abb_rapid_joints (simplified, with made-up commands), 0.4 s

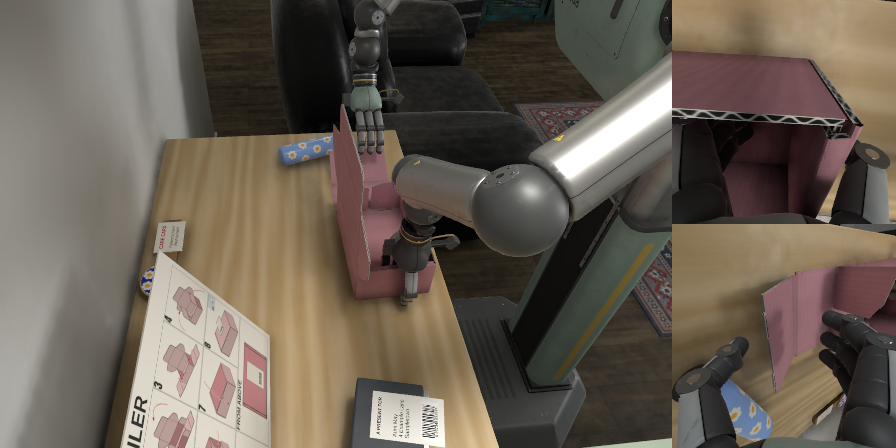R joints 62 68 -106 95 -34 17 21, 408 -291 70, 1 56 -83, -6 83 56, 76, tips 0 -47 145, 23 46 147, 0 46 147, -23 46 147. L joints 68 26 -116 100 -54 -27 71, 391 107 20, 5 -3 -100, -2 100 -3, 66, tips 0 42 145, 23 -41 146, 0 -41 147, -23 -41 146. Torso joints 872. Base. Camera 618 734 852, -10 -69 -72, -99 11 3
T_ROB_R: MoveAbsJ [62.0,67.5,-105.9,95.3,-34.4,17.1,21.1], v10, fine, tool0;
T_ROB_R: g_MoveTo 75.5;
T_ROB_R: Set_thumb [0.0,-47.1,145.4];
T_ROB_R: Set_index [23.0,46.0,146.8];
T_ROB_R: Set_middle [0.0,46.1,146.9];
T_ROB_R: Set_ring [-23.0,45.9,146.8];
T_ROB_L: MoveAbsJ [68.4,26.3,-116.4,100.3,-54.0,-27.3,70.9], v10, fine, tool0;
T_ROB_L: g_MoveTo 66.0;
T_ROB_L: Set_thumb [0.0,42.3,145.1];
T_ROB_L: Set_index [23.0,-41.2,146.2];
T_ROB_L: Set_middle [0.0,-41.4,146.6];
T_ROB_L: Set_ring [-23.0,-40.6,146.5];
Set_torso [871.7];
Set_base [0.0,0.0,0.0];

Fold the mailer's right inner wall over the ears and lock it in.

T_ROB_R: MoveAbsJ [58.8,65.0,-105.8,94.8,-30.6,14.4,21.2], v80, fine, tool0;
T_ROB_R: g_MoveTo 80.3;
T_ROB_R: Set_thumb [0.0,-49.4,145.3];
T_ROB_R: Set_index [23.0,47.4,146.7];
T_ROB_R: Set_middle [0.0,47.5,146.8];
T_ROB_R: Set_ring [-23.0,47.3,146.7];
T_ROB_L: MoveAbsJ [67.4,24.2,-117.1,98.5,-54.9,-29.3,72.5], v30, fine, tool0;
T_ROB_L: g_MoveTo 66.3;
T_ROB_L: Set_thumb [0.0,42.4,145.2];
T_ROB_L: Set_index [23.0,-56.7,148.2];
T_ROB_L: Set_middle [0.0,-41.3,146.7];
T_ROB_L: Set_ring [-23.0,-40.7,146.8];
Set_torso [870.8];
Set_base [0.0,0.2,0.0];
